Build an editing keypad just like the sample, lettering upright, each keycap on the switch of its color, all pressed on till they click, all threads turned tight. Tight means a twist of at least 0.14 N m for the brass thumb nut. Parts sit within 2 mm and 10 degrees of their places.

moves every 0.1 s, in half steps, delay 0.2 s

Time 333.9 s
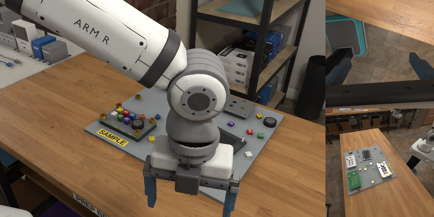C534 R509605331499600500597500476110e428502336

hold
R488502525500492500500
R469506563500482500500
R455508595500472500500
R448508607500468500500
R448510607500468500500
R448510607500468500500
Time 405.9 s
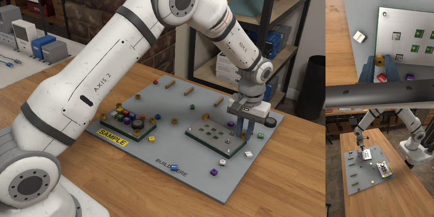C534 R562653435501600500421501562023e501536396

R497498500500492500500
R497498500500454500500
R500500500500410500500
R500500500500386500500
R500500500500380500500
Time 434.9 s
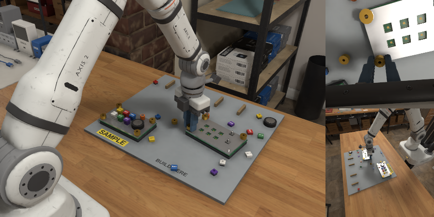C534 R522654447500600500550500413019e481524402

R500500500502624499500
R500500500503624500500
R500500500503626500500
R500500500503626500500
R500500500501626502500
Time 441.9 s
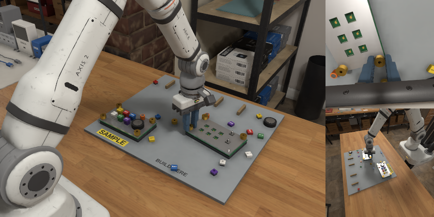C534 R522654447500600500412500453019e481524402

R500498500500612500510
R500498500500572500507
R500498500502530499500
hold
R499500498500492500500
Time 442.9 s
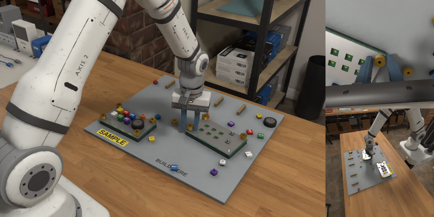C534 R522654447501600500401501516026e481524402

R500500500499380498500
R500500500500380500500
R500500500498382501500
R499500498500382500500
R500498500500380500500
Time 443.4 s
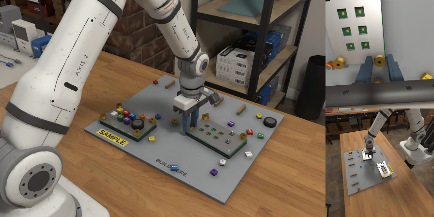C534 R522654447500600501438501422026e481524402

R500498500499380498500
R500500500499380498500
R500500500500380500500
R500500500500382500500
R500500500500382500500
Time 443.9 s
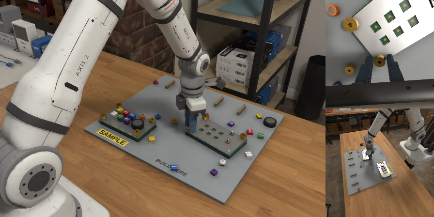C534 R522654447500600501538501407026e481524402

R499500498499380498500
R500498500499380498500
R500498500500380500500
R500500500500380500500
R500500500500380500500
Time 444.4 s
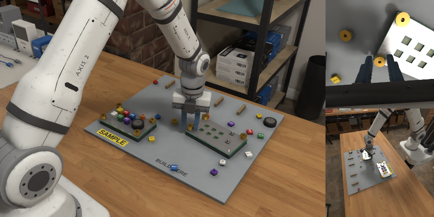C534 R522654447499600500599501487026e481524402

R500500500499382498500
R500500500499382498500
R499500498500380500500
R500498500500380500500
R500498500500380500500
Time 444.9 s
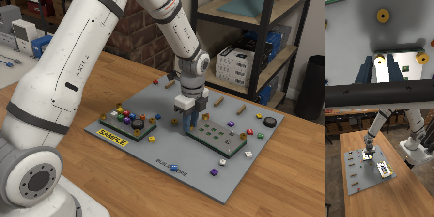C534 R522654447500600499560501580026e481525403

R500500500500388500483
R500500500500428500500
hold
R500500500502496499500
hold
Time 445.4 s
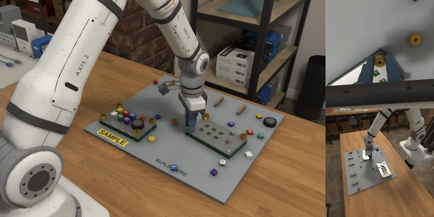C534 R522654447500600499471501596020e481524403

R500500500500500500500
hold
hold
R500500500500546500500
R500500500500594500500
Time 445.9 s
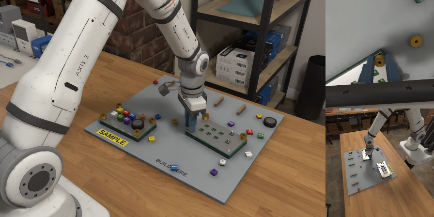C534 R522654447500600500469501595020e481524403

R500500500500618500500
R500500500500618500500
R500500500501620502500
R500500500501620502500
R500500500500620500500
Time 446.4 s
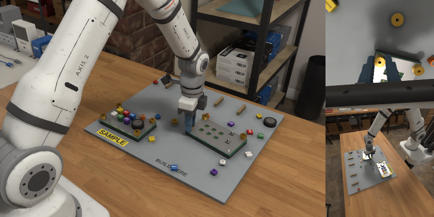C534 R522654447500600499550501587020e481524403

R499500498500618500500
R499500498500620500500
R499498498501620502500
R499498498501620502500
R499498498501620502500
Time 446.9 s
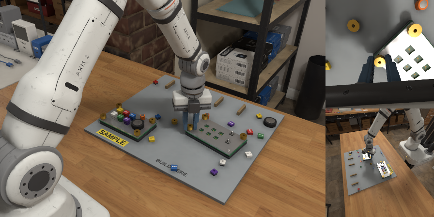C534 R522654447500600500600500499020e481524403

R499498498500620500500
R499498498501618502500
R499498498501618502500
R500498500501620502500
R500498500501620502500
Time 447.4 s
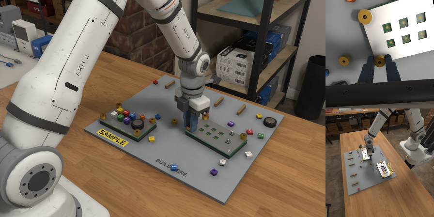C534 R522654447500600501548501412020e481524402

R500498500501620502500
R500498500501620502500
R500498500500620500500
R500498500500618500500
R500498500502618499500
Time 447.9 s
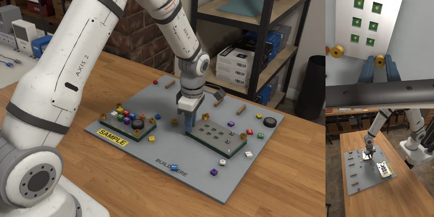C534 R522654447500600500447500415020e481524402

R500498500502620499500
R500498500502620499500
R500498500500620500500
R500498500500612500510
R500498500502572499507
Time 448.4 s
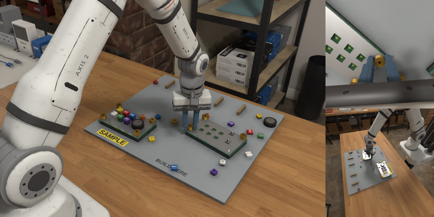C534 R522654447501600500401501515020e481524403

R500498500502530499500
hold
R500500500500492500500
R500500500500452500500
R499500498500410500500
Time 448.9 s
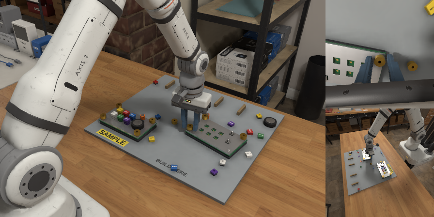C534 R522654447501600500411501546027e481524402

R499500498500386500500
R500500500500380500500
R500500500499380498500
R500500500499380498500
R500500500500380500500
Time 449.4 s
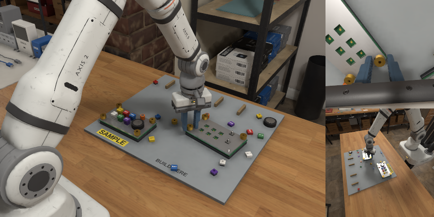C534 R522654447501600501411501454027e481524402

R500500500498380501500
R500500500500382500500
R498498501500380500500
R499498498499380498500
R499500498499380498500
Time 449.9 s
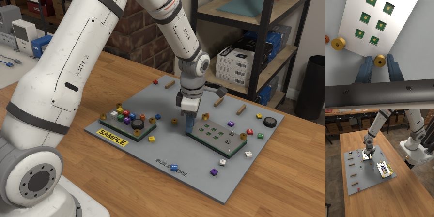C534 R522654447500600501496501400027e481524402

R500500500500382500500
R500500500500382500500
R500500500500380500500
R500500500499380498500
R500498500499380498500
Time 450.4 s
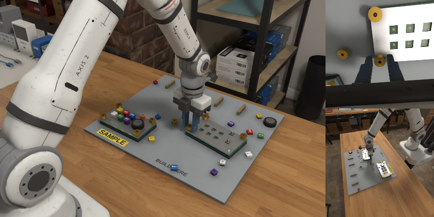C534 R522654447499600500585501447027e481524402

R500498500499380498500
R500500500500380500500
R500500500500382500500
R502500499500382500500
R500498500500380500500
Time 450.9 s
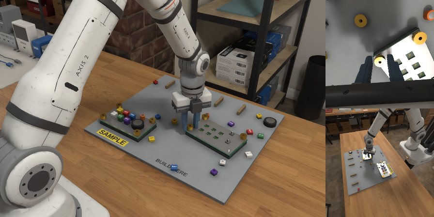C534 R522654447499600500588501548027e481525403

R500500500499380498500
R500500500499380498500
R499500498500382500500
R499498498500390500482
R500498500500428500500
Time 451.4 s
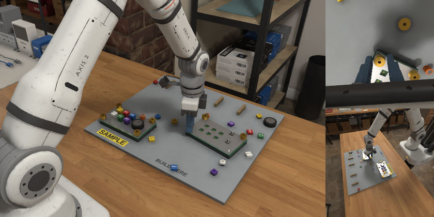C534 R522654447500600499511501599027e481525403

R500500500500470500500
hold
hold
hold
R500500500500546500500
R500500500500594500500
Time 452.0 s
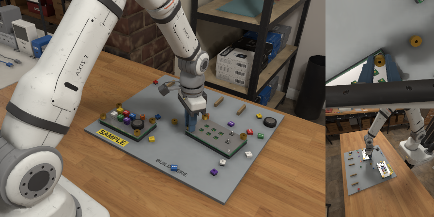C534 R522654447500600499469501595020e481524403

R500500500500618500500
R500500500500620500500
R500500500500620500500
R500500500502620499500
R500500500502618499500
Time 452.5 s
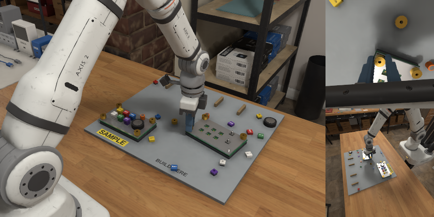C534 R522654447500600499550501586020e481525403

R500500500501618502500
R499500498501620502500
R499500498501620502500
R499500498500620500500
R499500498500620500500
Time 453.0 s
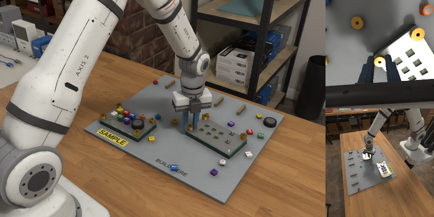C534 R522654447499600500600501499020e481524402

R499500498501620502500
R499500498501618502500
R499500498501618502500
R500500500501620502500
R500500500501620502500
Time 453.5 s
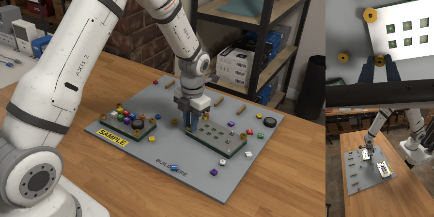C534 R522654447500600501548501413020e481524402

R500500500501620502500
R500500500501620502500
R500500500501620502500
R500500500500620500500
R500500500500620500500
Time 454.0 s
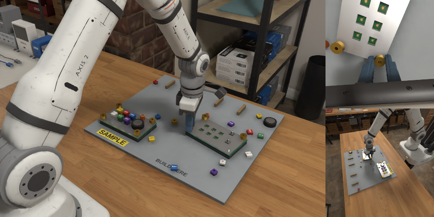C534 R522654447500600500447500415020e481524402

R500500500500618500500
R500500500502618499500
R500500500502620499500
R500500500500612500510
R500500500500572500507
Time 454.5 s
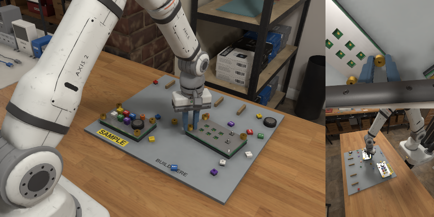C534 R522654447501600500400501493020e481524402

R500500500500530500500
R500498500
hold
hold
hold
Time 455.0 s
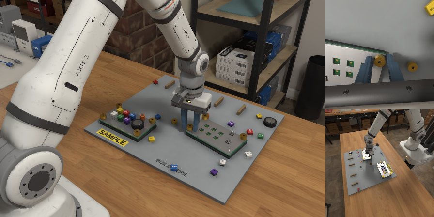C534 R522654447500600499411501546027e481524403

R500486500
R498474501500494500506
R491468511502462499500
R482474523500426500500
R476486529500404500500
R476496532500396500500
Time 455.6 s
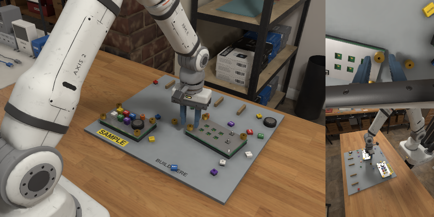C534 R521650448501600500407501537033e479522401

R476500532500394500500
R474500533500394500500
R474504533500392500500
R476508532500396500500
R478518528500410500500
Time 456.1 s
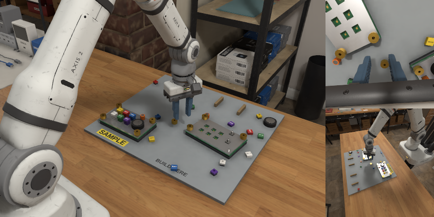C534 R515648456501600500414501450033e475522404

R483526521500428500500
R491522511500458500500
R498508504500484500500
hold
R499498498
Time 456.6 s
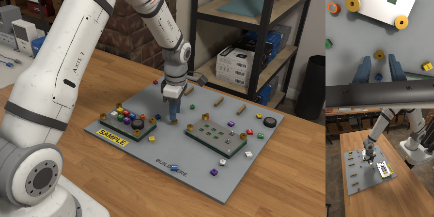C534 R511652462500600500467500406033e474526409

R500502500
R500516500
R500530500500502500500
R499532498
R499524498
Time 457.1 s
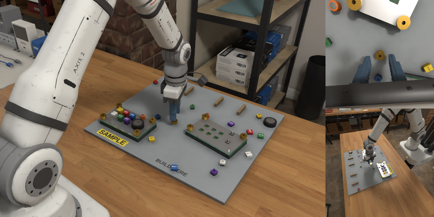C534 R510654462500600501468501405033e475527411

R499514498
R500510500
hold
hold
R500498500500500500476
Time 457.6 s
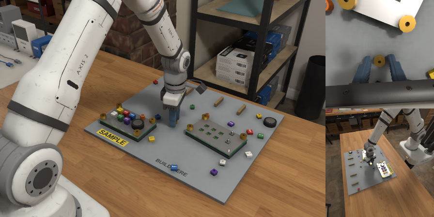C534 R510659462500600500467500406033e476529412

hold
hold
hold
hold
hold
hold
